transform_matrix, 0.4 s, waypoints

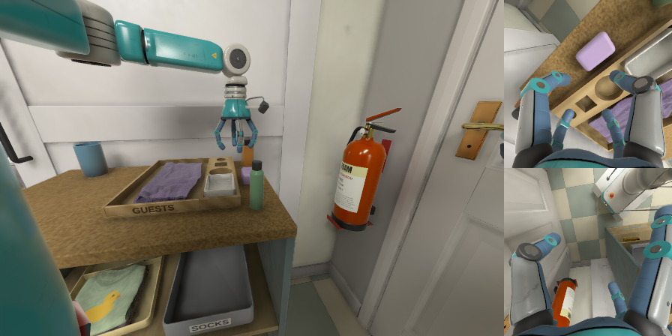R 433 -71 170, 0 -1 -100, 0 100 -1, 98, tips 0 -56 123, 96 0 108, 0 56 123, -96 0 108. L 474 434 100, -1 0 -100, -54 -84 1, 74, tips 0 47 123, 41 0 123, 0 -41 123, -40 0 123. Base. Head 43 20. Camera 145 64 208, 69 64 -34, 68 -73 0
right matrix: -1.000 -0.004 -0.004 0.433 -0.004 1.000 -0.011 -0.071 0.004 -0.011 -1.000 0.170; gripper: 0.098; thumb: 0.000 -0.056 0.123; index: 0.096 0.000 0.108; middle: 0.000 0.056 0.123; ring: -0.096 0.000 0.108
left matrix: 0.842 -0.540 -0.012 0.474 -0.540 -0.842 -0.004 0.434 -0.008 0.010 -1.000 0.100; gripper: 0.074; thumb: 0.000 0.047 0.123; index: 0.041 0.000 0.123; middle: 0.000 -0.041 0.123; ring: -0.040 0.000 0.123
base: 0.000 0.000 0.000
head: 0.752 0.349

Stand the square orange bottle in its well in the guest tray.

right index: 0.097 0.000 0.108; ring: -0.097 0.000 0.108
left matrix: 0.874 -0.485 -0.009 0.561 -0.485 -0.874 -0.002 0.483 -0.007 0.006 -1.000 0.126; gripper: 0.061; thumb: 0.000 0.039 0.123; index: 0.034 0.000 0.123; middle: 0.000 -0.035 0.123; ring: -0.035 0.000 0.123
